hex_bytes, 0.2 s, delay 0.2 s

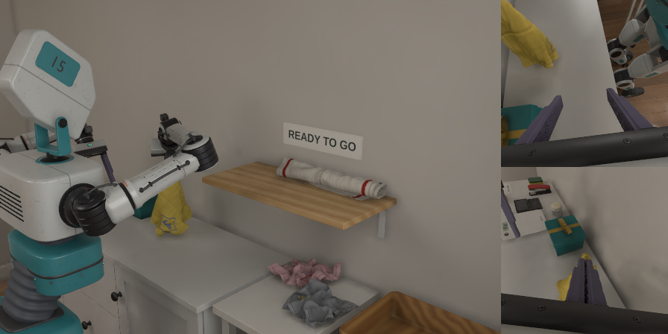R -301 534 1821, -17 68 72, 97 0 22, 2. L -563 617 1855, 38 85 -37, -71 0 -71, 85. Base. Camera 839, 0 29 96, 100 1 0

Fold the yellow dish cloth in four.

6AD7C87EF7FA7BE7FFFFF80080080080080080055F800800800
